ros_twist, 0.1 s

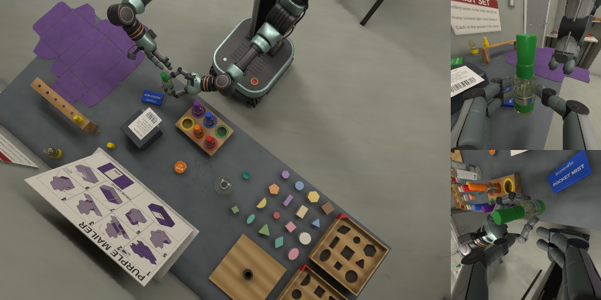R 592 -55 162, -1 62 -79, -1 -79 -62, 34, tips 0 -26 145, 12 25 146, -12 25 147. L 627 -21 110, 47 -84 -28, -87 -49 -2, 31, tips 0 22 144, 12 -26 147, -12 -26 147. Base. Camera 860 446 1303, -13 -10 -99, -63 78 0

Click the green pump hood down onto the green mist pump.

right_twist: {linear: {x: -0.001, y: -0.004, z: -0.005}, angular: {x: 0.00, y: 0.00, z: 0.00}}
right_gripper: {position: 0.034}
right_thumb: {thumb_x: 0.000, thumb_y: 0.000, thumb_z: 0.000}
right_index: {index_x: 0.000, index_y: 0.000, index_z: 0.000}
right_middle: {middle_x: 0.000, middle_y: 0.000, middle_z: 0.000}
left_twist: {linear: {x: -0.088, y: -0.002, z: -0.089}, angular: {x: 0.03, y: 0.02, z: -0.46}}
left_gripper: {position: 0.015}
left_thumb: {thumb_x: 0.000, thumb_y: 0.000, thumb_z: 0.000}
left_index: {index_x: 0.000, index_y: 0.000, index_z: 0.000}
left_middle: {middle_x: 0.000, middle_y: 0.000, middle_z: 0.000}
cmd_vel: {linear: {x: 0.000, y: 0.000}, angular: {z: 0.00}}
